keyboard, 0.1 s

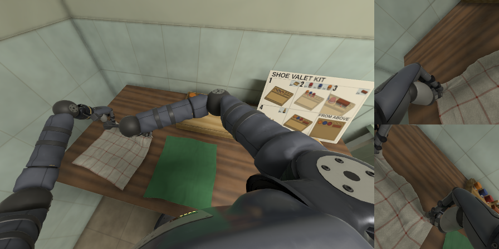R -195 526 355, 0 100 0, 6 0 100, 0, tips 14 35 124, 25 45 124, 5 47 125, -10 43 56, -22 42 51. L -409 532 430, 0 100 0, -32 0 -95, 0, tips 14 -40 124, 21 -49 125, 3 -48 124, -9 -40 58, -21 -40 53. Base. Head -22 52. Camera 581, 0 79 62, 100 0 0

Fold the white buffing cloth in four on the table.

L> ring -1 -1 -1
